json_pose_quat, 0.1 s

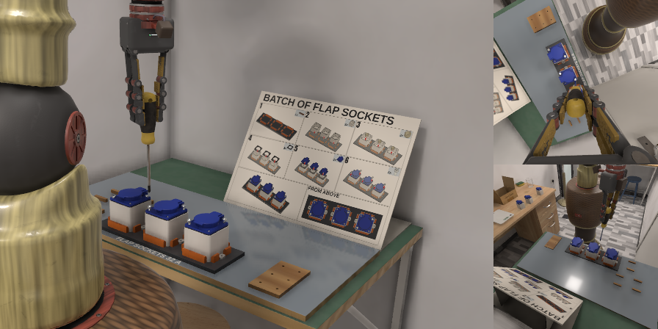R 506 278 288, 0 -1 -100, -93 36 0, 31. Camera -309 -507 559, 79 53 -31, 57 -82 5
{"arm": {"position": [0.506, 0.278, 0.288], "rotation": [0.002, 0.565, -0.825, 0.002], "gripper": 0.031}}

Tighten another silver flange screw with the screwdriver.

{"arm": {"position": [0.505, 0.277, 0.288], "rotation": [0.002, 0.745, -0.667, 0.003], "gripper": 0.022}}
